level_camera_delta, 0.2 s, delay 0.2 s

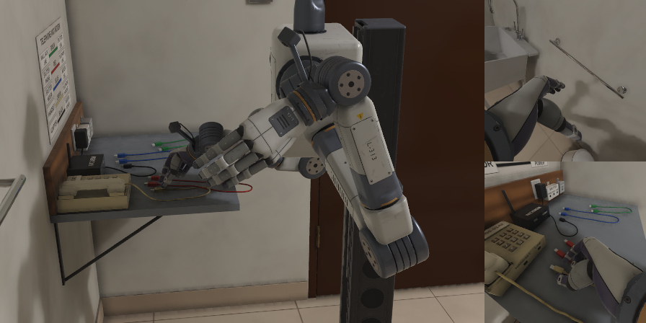R -243 685 1673, -56 81 -16, -27 0 96, 15, tips 15 25 124, 15 67 125, 6 44 75, -10 40 66, -21 39 60. L -42 332 929, -72 57 39, 43 -8 90, 96, tips 15 12 123, 21 -106 124, 4 -106 125, -13 -107 122, -28 -104 102. Base. Camera 1499, -1 35 94, 100 2 0

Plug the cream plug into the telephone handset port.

R495510499500500500501t500500500i500500500m500500500r500500500l500500500 L500500500 B500500500
